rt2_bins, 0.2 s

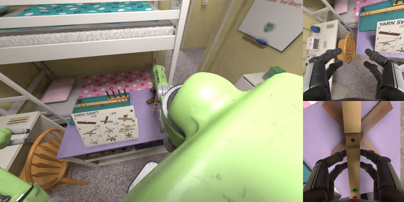R 464 -612 129, -1 0 -100, -85 -53 1, 25, tips 18 -20 146, 18 21 146, -18 21 146, -18 -20 145. L 600 193 448, 57 0 -82, -54 -75 -38, 56, tips 18 36 146, 18 -36 146, -18 -36 146, -18 36 146. Base. Head -50 52. Camera 83 -60 859, 39 -47 -79, -77 -64 0

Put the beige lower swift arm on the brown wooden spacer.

0 129 128 114 128 128 122 234 128 128 128 128 128 128 128 128 128 128 128 128 128 128 128 128 128 128 142 128 128 128 128 128 128 128 128 128 128 128 128 128 128 128 128 128
